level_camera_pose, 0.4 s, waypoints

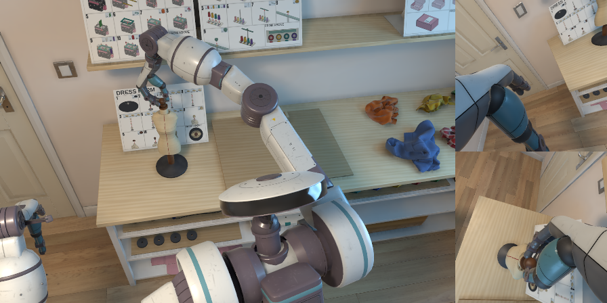R -252 948 1172, 46 89 -8, -87 46 16, 20, tips 21 37 153, 34 76 155, 9 78 154. L -581 1044 634, 0 100 0, 38 0 -92, 119, tips 22 14 152, 30 -130 154, 6 -130 154. Base. Camera 2150, 1 73 68, 100 -1 0
R437737543546589492413546516020t500500500i500500500m500500500 L355761408500600500538500408119t500500500i500500500m500500500 B500500500

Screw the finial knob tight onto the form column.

R437737543532589467439546565004t502512497i499492498m500494498
